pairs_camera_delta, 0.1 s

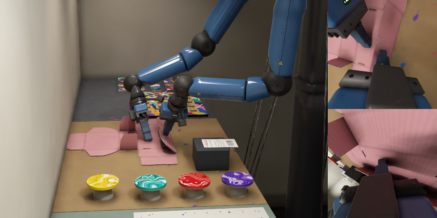R -60 107 2016, 27 93 -24, -7 27 96, 0. L 8 82 1992, -27 72 64, 96 17 22, 0. Base. Camera 717, 0 -96 -30

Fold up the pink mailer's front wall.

R: position x=+6 y=+9 z=+3 rotation rx=+0.8 ry=+0.1 rz=-1.1 grip=+1 | L: position x=-7 y=+8 z=-3 rotation rx=-0.5 ry=+0.0 rz=-0.2 grip=+1 | base forward=+0 left=+0 turn_left=+0.0
